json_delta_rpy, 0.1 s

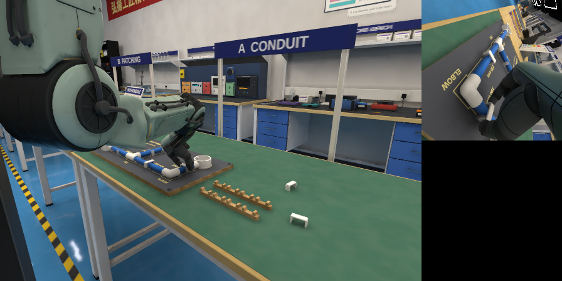R 319 367 45, 41 20 -89, -37 93 4, 20, tips 19 28 148, 21 81 150, 8 54 76, -13 52 67. Camera 90 -350 337, 40 87 -27, 91 -42 -1

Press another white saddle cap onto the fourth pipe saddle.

{"arm": {"grip": 0.19, "thumb": {"thumb_x": -0.1, "thumb_y": -1.9, "thumb_z": 0.1}, "index": {"index_x": 0.1, "index_y": 1.6, "index_z": 0.0}}}
